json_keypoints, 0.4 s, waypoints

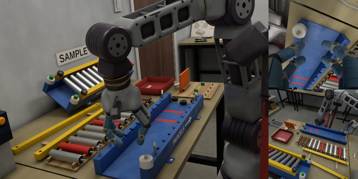R 532 366 119, 2 -20 -98, 92 38 -5, 34, tips 18 -25 147, 18 25 147, -18 25 147, -18 -25 147. Camera 205 887 434, 48 -83 -30, -88 -47 -10
{"arm": {"points": [528.6, 390.2, 236.3, 506.8, 356.4, 120.1, 556.3, 376.6, 117.2], "thumb": [18.3, -24.7, 147.0], "index": [18.4, 24.8, 147.2], "middle": [-18.4, 25.2, 146.5], "ring": [-18.4, -25.2, 146.8]}}

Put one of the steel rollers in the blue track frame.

{"arm": {"points": [613.2, 394.0, 237.8, 598.7, 357.0, 122.7, 627.1, 387.2, 117.0], "thumb": [18.3, -18.0, 145.1], "index": [18.4, 14.6, 144.5], "middle": [-18.4, 15.9, 144.6], "ring": [-18.4, -15.0, 144.4]}}
